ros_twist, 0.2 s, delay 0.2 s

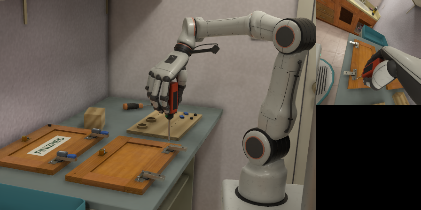R 379 -127 971, -1 -2 -100, 61 79 -2, 36, tips 16 38 176, 30 93 179, 6 97 179, -17 87 173, -40 90 155. Camera 274 1383 1391, 10 -96 -26, -99 -11 3

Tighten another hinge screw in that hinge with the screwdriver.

twist: {linear: {x: 0.027, y: 0.118, z: 0.001}, angular: {x: 0.00, y: 0.00, z: -0.05}}
gripper: {position: 0.021}
thumb: {thumb_x: 0.000, thumb_y: 0.000, thumb_z: 0.000}
index: {index_x: 0.000, index_y: 0.000, index_z: 0.000}
middle: {middle_x: 0.000, middle_y: 0.000, middle_z: 0.000}
ring: {ring_x: 0.000, ring_y: 0.000, ring_z: 0.000}
little: {little_x: 0.000, little_y: 0.000, little_z: 0.000}
